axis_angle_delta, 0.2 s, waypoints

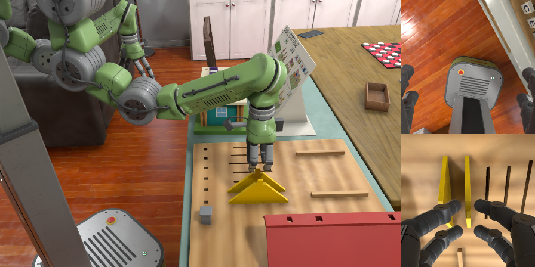R 311 -541 120, 0 0 -100, 71 71 0, 15, tips 19 -16 147, 18 16 147, -18 15 146, -18 -15 146. L 400 123 128, 0 0 -100, 17 -98 0, 126, tips 18 74 147, 18 -74 147, -18 -74 147, -18 74 147. Base. Camera -244 -920 679, 56 60 -57, 71 -70 -4

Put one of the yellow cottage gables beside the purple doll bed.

right position: 0.0 0.0 -0.8; gripper: 1.5; thumb: 0.0 0.0 -0.1; index: 0.0 -0.1 -0.1; middle: 0.0 0.0 0.0; ring: 0.0 0.0 0.0
left position: 0.0 0.0 0.0; rotation: -0.42 0.91 0.03 0.1
base: 0.0 0.0 0.0
